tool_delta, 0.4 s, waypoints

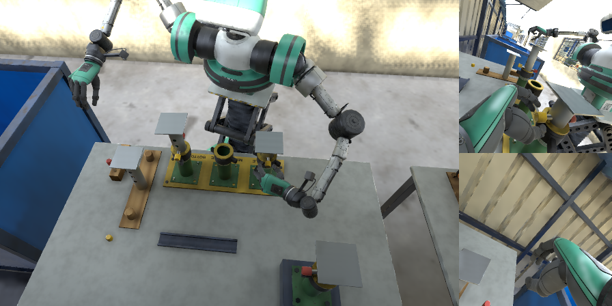R -491 685 706, -14 88 -45, -26 -47 -84, 31, tips 15 23 125, 24 70 125, 6 69 126, -10 40 66, -22 39 59. L 131 876 568, -5 40 91, 99 16 -1, 34, tips 15 -22 125, 24 -72 126, 6 -71 126, -10 -40 66, -21 -40 59. Base. Camera 1074, -1 81 58, 100 1 0

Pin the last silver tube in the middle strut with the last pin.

R491413616532502539509t500496500i500505500m500505500r500499499l501500499 L491471427521468483499t500500500i500500500m500500500r500500500l500501501 B500500500
